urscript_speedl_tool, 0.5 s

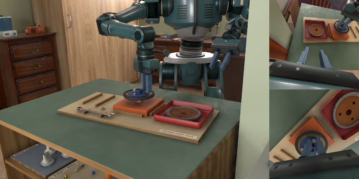R 36 306 992, 1 100 0, 52 0 -86, 18. L 321 238 1045, -50 70 -51, -70 1 71, 36. Base. Camera 396, -1 30 96, 100 4 0

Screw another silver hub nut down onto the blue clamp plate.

speedl(in_tool([0.000, 0.000, 0.000, 0.00, 0.00, 0.11]), a=5) # right
rq_move(238) # right
speedl(in_tool([0.000, 0.000, 0.000, 0.00, 0.00, 0.00]), a=5) # left
rq_move(172) # left
set_base([0.000, 0.000, 0.000])
